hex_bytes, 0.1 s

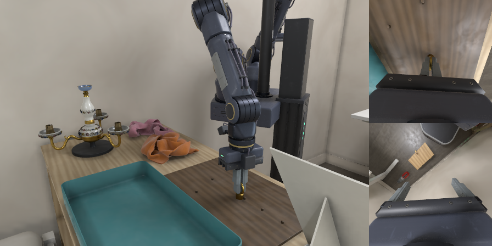R 536 84 1638, 0 100 0, -100 0 4, 110. L 144 391 648, 0 100 0, 94 0 35, 6. Base. Camera 430, -1 29 96, 100 2 0

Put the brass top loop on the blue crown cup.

8008008008008008000007FD7FF7B7800800800FFF800800800
